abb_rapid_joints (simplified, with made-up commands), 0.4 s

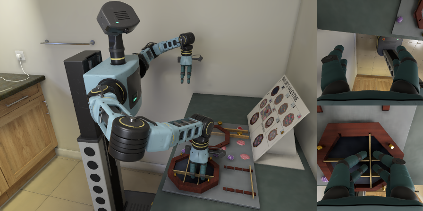R joints 99 59 -114 118 -94 73 -26, 410 -225 37, 0 0 -100, -11 -99 0, 11, tips 19 -14 131, 19 14 131, -19 14 131, -19 -14 131. L joints 117 95 -93 130 -76 109 -52, 319 360 221, 0 0 -100, 0 -100 0, 112, tips 19 66 131, 19 -66 131, -19 -66 131, -19 66 131. Torso joints 687. Base. Camera 403 -894 662, -18 88 -44, 98 18 -4
T_ROB_R: MoveAbsJ [98.8,59.2,-114.3,117.9,-93.7,73.0,-25.5], v10, fine, tool0;
T_ROB_R: g_MoveTo 11.5;
T_ROB_R: Set_thumb [18.6,-13.9,131.1];
T_ROB_R: Set_index [18.6,13.8,131.1];
T_ROB_R: Set_middle [-18.6,13.7,131.1];
T_ROB_R: Set_ring [-18.6,-13.9,131.2];
T_ROB_L: MoveAbsJ [117.0,95.0,-93.4,130.1,-76.1,109.3,-52.4], v10, fine, tool0;
T_ROB_L: g_MoveTo 111.7;
T_ROB_L: Set_thumb [18.6,66.1,131.0];
T_ROB_L: Set_index [18.6,-66.1,131.1];
T_ROB_L: Set_middle [-18.6,-66.1,131.0];
T_ROB_L: Set_ring [-18.6,66.1,131.0];
Set_torso [686.7];
Set_base [0.0,0.0,0.0];

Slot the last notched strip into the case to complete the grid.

T_ROB_R: MoveAbsJ [100.1,58.8,-112.8,116.5,-91.4,74.9,-23.1], v40, fine, tool0;
T_ROB_R: g_MoveTo 11.8;
T_ROB_R: Set_thumb [18.6,-14.0,131.1];
T_ROB_R: Set_index [18.6,13.5,131.0];
T_ROB_R: Set_middle [-18.6,14.0,131.1];
T_ROB_R: Set_ring [-18.6,-13.6,131.1];
Set_base [0.0,0.1,0.0];
